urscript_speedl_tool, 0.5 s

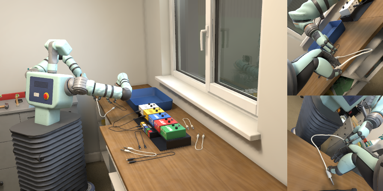R -283 729 2314, 1 100 1, -100 1 -4, 20, tips 13 23 105, 20 56 106, 5 56 105. L -400 704 2308, 0 100 -1, -98 -1 -20, 7, tips 13 -28 104, 21 -45 105, 6 -49 105. Base. Camera 804, -2 29 96, 100 5 0

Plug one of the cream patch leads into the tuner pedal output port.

speedl(in_tool([-0.004, 0.007, 0.017, 0.00, 0.00, 0.11]), a=5) # right
rq_move(191) # right
set_thumb([0.000, 0.000, 0.000]) # right
set_index([0.000, 0.000, 0.000]) # right
set_middle([0.000, 0.000, 0.000]) # right
speedl(in_tool([-0.001, 0.001, -0.001, 0.00, 0.00, 0.00]), a=5) # left
rq_move(255) # left
set_thumb([0.000, 0.000, 0.000]) # left
set_index([0.000, 0.000, 0.000]) # left
set_middle([0.000, 0.000, 0.000]) # left
set_base([0.000, 0.000, 0.000])
